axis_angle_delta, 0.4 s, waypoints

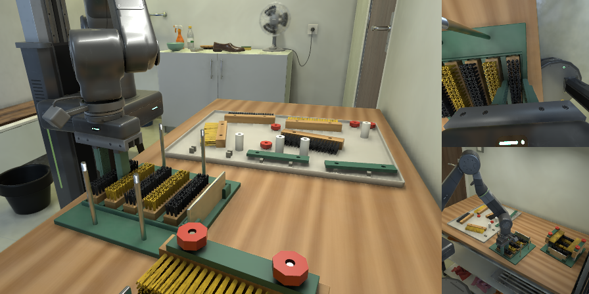R 344 -388 32, 0 0 -100, -100 9 0, 31. Base. Camera 693 -799 301, -30 88 -38, 95 32 -1

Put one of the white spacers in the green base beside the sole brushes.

position: 0.2 0.3 4.1; rotation: 0.02 0.00 1.00 0.5
